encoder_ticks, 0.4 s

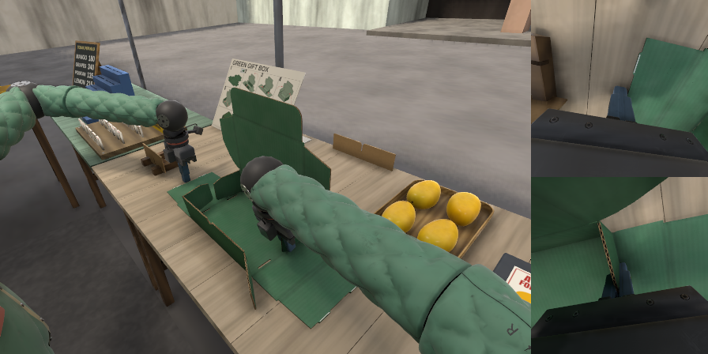R joints 99 47 -99 128 77 -82 82, 640 -125 17, 27 0 -96, 1 -100 0, 3. L joints 101 66 -101 126 93 -86 60, 612 315 12, 0 0 -100, 1 -100 0, 0. Torso joints 462. Base. Camera 298 -484 513, 53 66 -53, 76 -65 -5
3175,2580,921,3508,2927,1116,2987,3,3200,2800,893,3478,3105,1066,2725,0,462,0,0,2048

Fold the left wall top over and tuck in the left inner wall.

3164,2576,914,3501,2923,1122,2985,0,3193,2787,900,3479,3103,1066,2739,0,461,0,0,2048
